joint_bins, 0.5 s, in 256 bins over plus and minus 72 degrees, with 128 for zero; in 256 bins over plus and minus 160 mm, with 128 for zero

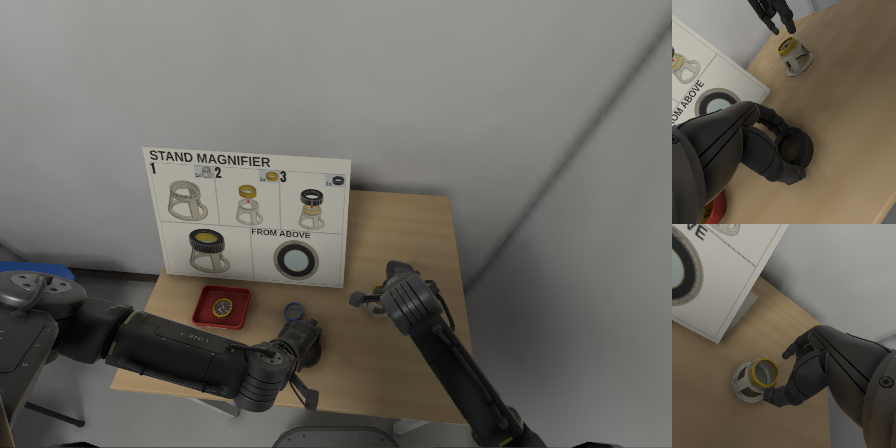R joints -5 13 -30 117 -15 -76 48, 414 -106 80, 3 7 -100, 97 -22 1, 33, tips 12 8 104, 12 69 105, 5 38 57, -8 36 50, -18 33 46. L joints 50 36 -117 117 -7 -66 95, 309 59 19, 0 0 -100, -92 40 0, 53, tips 13 -6 104, 20 -72 105, 5 -72 105, -8 -33 55, -18 -33 50. Torso joints 849. Base. Head 0 54. Camera 126 1 709, 59 0 -81, 0 -100 0

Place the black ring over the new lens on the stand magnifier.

108 134 144 134 139 160 145 40 128 138 128 128 117 128 128 127 132 128 127 131 129 127 131 128 128 128 128 128 128 128 112 131 96 118 127 142 125 128 145 123 128 128 126 129 128 127 128 128 128 128 128 128
